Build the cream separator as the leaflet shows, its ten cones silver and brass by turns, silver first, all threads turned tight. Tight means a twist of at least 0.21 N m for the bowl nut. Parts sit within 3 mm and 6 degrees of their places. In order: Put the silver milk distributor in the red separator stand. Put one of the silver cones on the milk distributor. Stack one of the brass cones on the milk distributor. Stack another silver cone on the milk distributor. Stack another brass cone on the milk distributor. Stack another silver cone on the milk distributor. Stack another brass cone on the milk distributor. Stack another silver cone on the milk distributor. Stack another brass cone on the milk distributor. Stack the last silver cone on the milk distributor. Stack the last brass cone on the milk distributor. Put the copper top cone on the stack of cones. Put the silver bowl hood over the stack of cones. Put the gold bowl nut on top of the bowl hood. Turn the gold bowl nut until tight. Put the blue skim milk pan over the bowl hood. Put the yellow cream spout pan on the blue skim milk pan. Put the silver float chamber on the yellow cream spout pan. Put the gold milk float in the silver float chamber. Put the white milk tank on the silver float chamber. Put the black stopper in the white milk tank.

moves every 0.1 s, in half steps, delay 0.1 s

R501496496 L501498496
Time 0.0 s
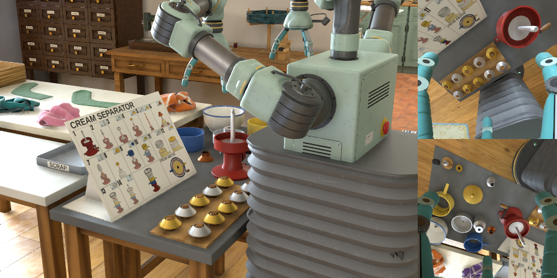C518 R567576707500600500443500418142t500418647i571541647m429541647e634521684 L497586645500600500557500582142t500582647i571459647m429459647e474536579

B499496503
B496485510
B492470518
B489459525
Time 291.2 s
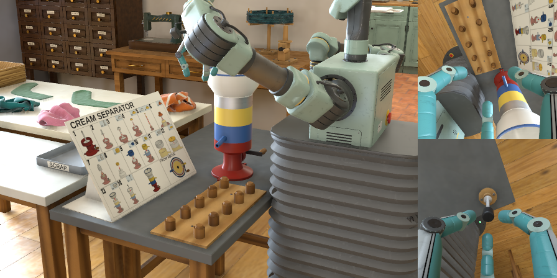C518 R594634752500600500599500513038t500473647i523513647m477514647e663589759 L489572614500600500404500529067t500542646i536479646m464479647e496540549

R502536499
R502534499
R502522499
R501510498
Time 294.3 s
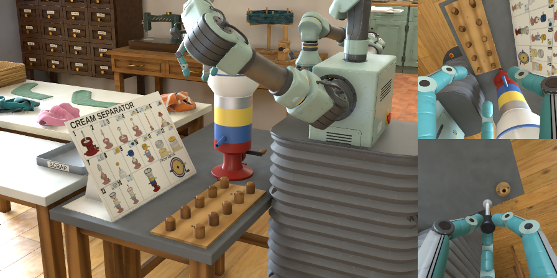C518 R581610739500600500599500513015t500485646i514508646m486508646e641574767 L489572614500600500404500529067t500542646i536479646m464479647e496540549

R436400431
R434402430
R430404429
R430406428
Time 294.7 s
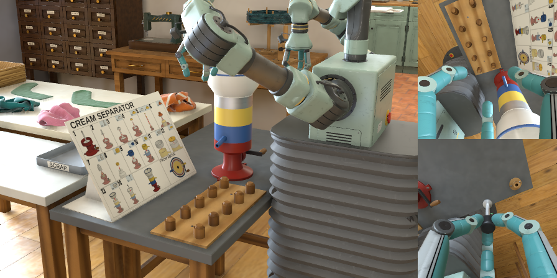C518 R569593728500600500599500513015t500485646i514508646m486508646e621559767 L489572614500600500404500529067t500542646i536479646m464479647e496540549

R430408428
R431408426
R429410425
R427412425
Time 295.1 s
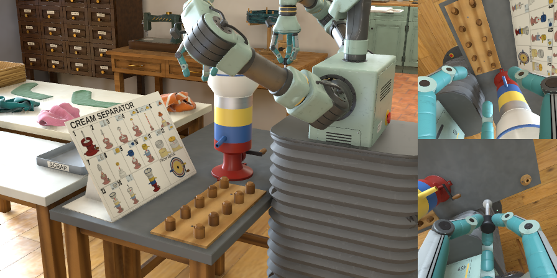C518 R557577716500600500599500513015t500485646i514508646m486508646e603546760 L489572613500600500404500529067t500542646i536479646m464479647e496540549

R427414425
R428416423
R426418422
R424420422
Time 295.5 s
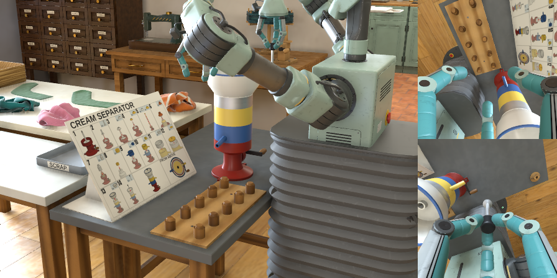C518 R543563703501600500599499513015t500485646i514508646m486508646e588533748 L489572613500600500404500529067t500542646i536479646m464479647e496540549

R422422421
R422428419
R419432416
R420444419
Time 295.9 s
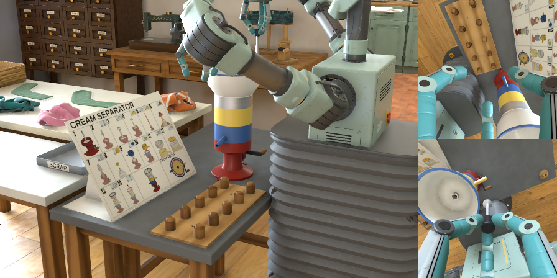C518 R529550689501600500599499513015t500485646i514508646m486508646e577521730 L489572613500600500404500529067t500542646i536479646m464479647e496540549

R424458422
R433480432
R448502447
R464528464
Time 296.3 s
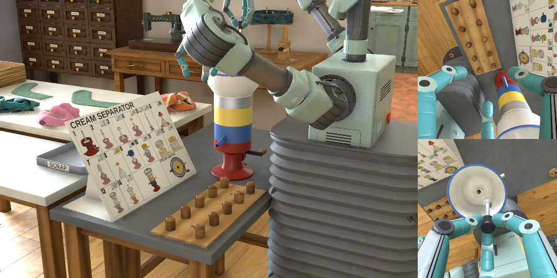C518 R516546676501600500599499513015t500485646i514508646m486508646e568517713 L489572613500600500404500529067t500542646i536479646m464479647e496540549

R480552480
R492570492
R499580498e458562547
R502576499
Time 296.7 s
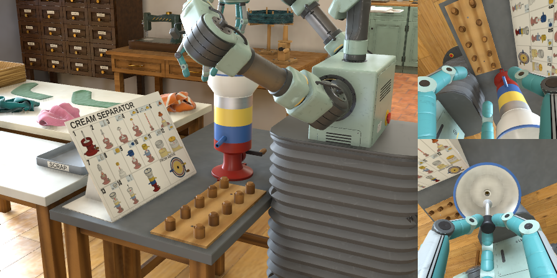C518 R513557674500600500599500513015t500485646i514508646m486508646e562524717 L489572613500600500404500529067t500542646i536479646m464479647e496540549

R504562499
R504540499
R504520499
hold
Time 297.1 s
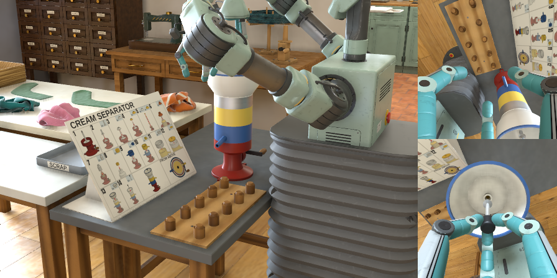C518 R513566674500600500599500513015t500485646i514508646m486508646e558531722 L489572613500600500404500529067t500542646i536479646m464479647e496540549

hold
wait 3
R505498503
hold
R505498503
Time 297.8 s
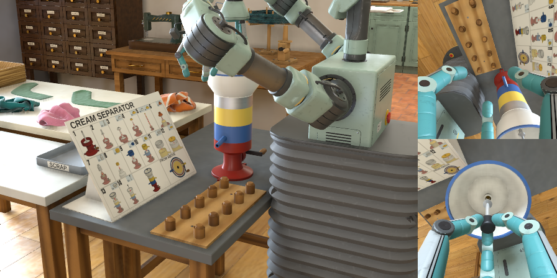C518 R513566674500600500599500513015t500485646i514508646m486508646e558531722 L489572613500600500404500529067t500542646i536479646m464479647e496540549

hold
hold
hold
R504506501
R503514503
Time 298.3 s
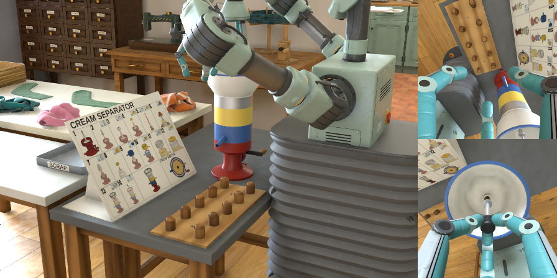C518 R513566674500600500599500513015t500485646i514508646m486508646e558531722 L489572613500600500404500529067t500542646i536479646m464479647e496540549

R503522503
R503524503
R504524501
R502522501
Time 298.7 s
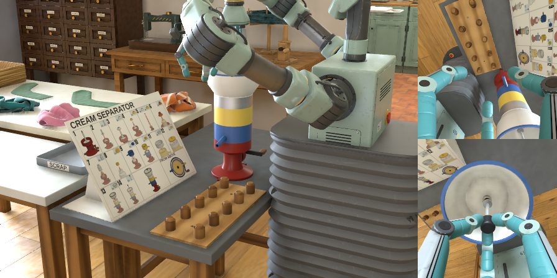C518 R513571674500600500599500513015t500485646i514508646m486508646e557534724 L489572613500600500404500529067t500542646i536479646m464479647e496540549

R504522499
R504522501
R504524501
R502524501
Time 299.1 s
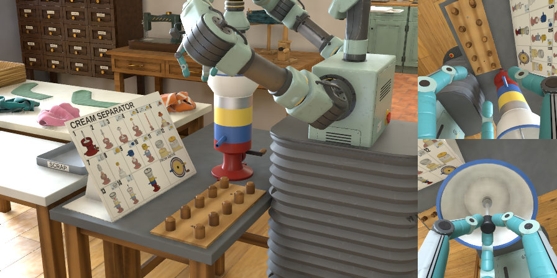C518 R513574674500600500599500513015t500486646i514508646m486508646e556537726 L489572613500600500404500529067t500542646i536479646m464479647e496540549

R502518501
hold
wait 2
R501510502t500510495i486492493m513492493
R503506503t500500501i499500500m501500500
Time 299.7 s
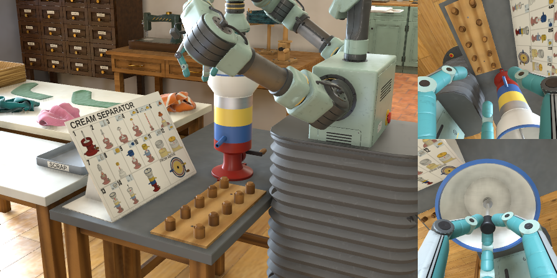C518 R513575674499600500599501513015t500485646i514508646m486508646e555538726 L489572613500600500404500529067t500542646i536479646m464479647e496540549

R503504503t500499500i501501500m499501500
R504500501t500498500i502501500m498501500
R502482501t500497499i503502500m498502500
R504464501t500492500i507504500m494504500
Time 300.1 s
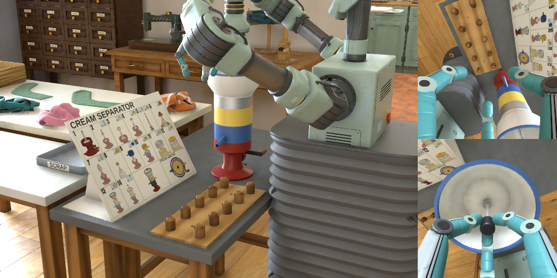C518 R513575674500600500599500513020t500483646i516509646m484509646e555537726 L489572613500600500404500529067t500542646i536479646m464479647e496540549

R509452506t500483500i514508500m485509500
R515452514t500477500i520511500m480511500
R526456534t500482500
R537464554i510506500
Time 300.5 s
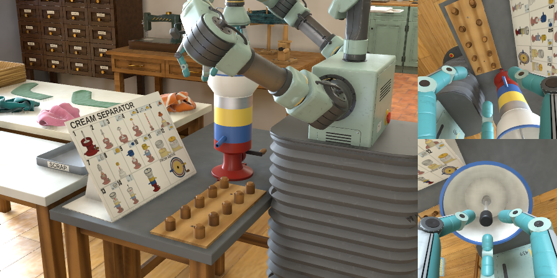C518 R514568675500600500599500513055t500463646i530517646m469518647e560532725 L489572613500600500404500529067t500542646i536479646m464479647e496540549

R552474576
R564482592
R570488602e577508576
R572492604
